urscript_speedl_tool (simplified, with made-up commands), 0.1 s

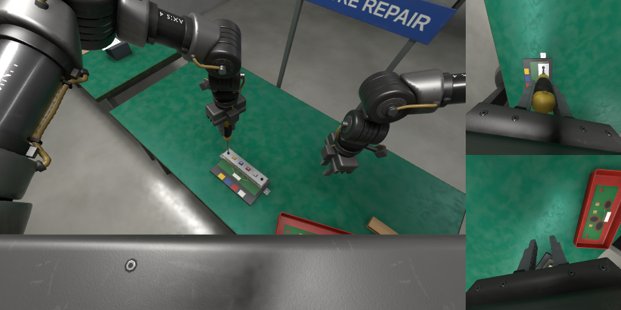R 299 566 280, 0 100 0, 0 0 -100, 26. L -19 522 402, 0 100 0, 83 0 55, 32. Base. Head 0 60. Camera 1528, 0 87 50, 100 0 0

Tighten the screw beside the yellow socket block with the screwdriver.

right: speedl(in_tool([0.000, 0.000, 0.000, 0.00, 0.00, 0.00]), a=5)
right: rq_move(195)
left: speedl(in_tool([0.000, 0.000, 0.000, -0.02, 0.02, 2.03]), a=5)
left: rq_move(255)
set_base([0.000, 0.000, 0.00])
set_head([0.00, 0.00])
